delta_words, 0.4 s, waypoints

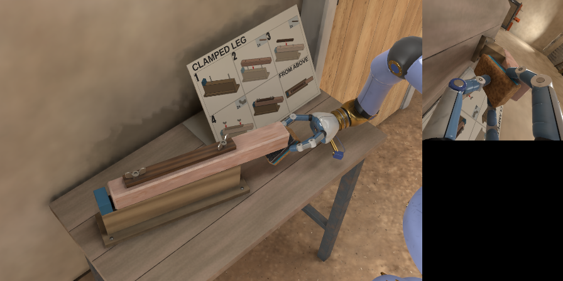R 201 1065 898, -91 12 -40, -11 -99 -5, 41, tips 0 -13 145, 33 16 145, -32 16 146. Base. Camera 1153, -1 76 65, 100 1 0

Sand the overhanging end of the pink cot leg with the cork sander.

R right 27 up 34 away 14 tipaway 0 close 15t500505498i460493482m540493480 B500499500
